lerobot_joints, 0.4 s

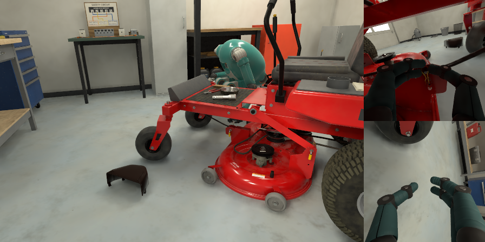R joints 5 16 -16 136 2 -35 21, 402 -125 290, 75 35 -57, 64 -15 75, 25, tips 0 -22 145, 12 20 146, -12 20 146. L joints 24 16 39 72 42 28 62, 399 679 232, 68 73 -1, 71 -66 -25, 7, tips 0 16 130, 12 -6 130, -12 -12 131. Torso joints 7. Base. Camera 1206 2274 947, -22 -90 -37, -97 24 -3
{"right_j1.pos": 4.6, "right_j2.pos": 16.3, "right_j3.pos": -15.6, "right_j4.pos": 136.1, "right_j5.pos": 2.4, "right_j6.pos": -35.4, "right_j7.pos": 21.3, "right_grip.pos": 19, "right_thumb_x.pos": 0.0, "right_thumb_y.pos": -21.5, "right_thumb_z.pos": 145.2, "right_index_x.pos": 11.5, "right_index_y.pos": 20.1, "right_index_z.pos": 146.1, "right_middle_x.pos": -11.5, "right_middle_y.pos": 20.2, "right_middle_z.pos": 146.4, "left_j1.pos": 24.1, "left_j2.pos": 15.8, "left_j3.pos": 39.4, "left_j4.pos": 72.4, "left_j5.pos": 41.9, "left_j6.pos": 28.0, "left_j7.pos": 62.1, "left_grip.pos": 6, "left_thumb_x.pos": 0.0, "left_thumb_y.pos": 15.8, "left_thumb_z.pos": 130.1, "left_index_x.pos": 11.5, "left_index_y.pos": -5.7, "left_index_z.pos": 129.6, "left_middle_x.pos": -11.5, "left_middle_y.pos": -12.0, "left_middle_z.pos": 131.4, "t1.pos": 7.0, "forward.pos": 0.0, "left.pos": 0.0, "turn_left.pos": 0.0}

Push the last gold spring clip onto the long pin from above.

{"right_j1.pos": 4.6, "right_j2.pos": 16.3, "right_j3.pos": -15.6, "right_j4.pos": 136.1, "right_j5.pos": 2.4, "right_j6.pos": -35.4, "right_j7.pos": 21.3, "right_grip.pos": 19, "right_thumb_x.pos": 0.0, "right_thumb_y.pos": -21.5, "right_thumb_z.pos": 145.2, "right_index_x.pos": 11.5, "right_index_y.pos": 20.1, "right_index_z.pos": 146.1, "right_middle_x.pos": -11.5, "right_middle_y.pos": 20.2, "right_middle_z.pos": 146.4, "left_j1.pos": 24.4, "left_j2.pos": 16.0, "left_j3.pos": 39.0, "left_j4.pos": 71.4, "left_j5.pos": 41.7, "left_j6.pos": 28.7, "left_j7.pos": 62.4, "left_grip.pos": 0, "left_thumb_x.pos": 0.0, "left_thumb_y.pos": 12.0, "left_thumb_z.pos": 128.0, "left_index_x.pos": 11.5, "left_index_y.pos": -5.5, "left_index_z.pos": 129.5, "left_middle_x.pos": -11.5, "left_middle_y.pos": -5.4, "left_middle_z.pos": 127.8, "t1.pos": 7.0, "forward.pos": 0.1, "left.pos": -0.2, "turn_left.pos": 0.0}
